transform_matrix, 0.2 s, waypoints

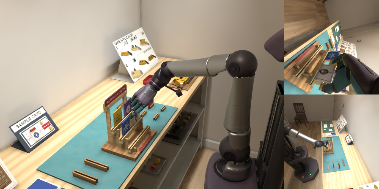R 487 -93 151, 57 -10 -82, 18 98 0, 52, tips 15 1 124, 15 93 125, 6 43 74, -10 40 66, -21 39 60. Base. Camera 160 902 796, 25 -84 -47, -96 -27 -2
matrix: -0.804 0.179 0.567 0.487 0.144 0.984 -0.105 -0.093 -0.577 -0.002 -0.817 0.151; gripper: 0.052; thumb: 0.015 0.001 0.124; index: 0.015 0.093 0.125; middle: 0.006 0.043 0.074; ring: -0.010 0.040 0.066; little: -0.021 0.039 0.060
base: 0.000 0.000 0.000

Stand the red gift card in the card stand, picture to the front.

matrix: -0.802 0.187 0.567 0.475 0.152 0.982 -0.109 -0.091 -0.577 -0.001 -0.817 0.169; gripper: 0.053; thumb: 0.015 0.000 0.124; middle: 0.006 0.043 0.073; ring: -0.010 0.041 0.066
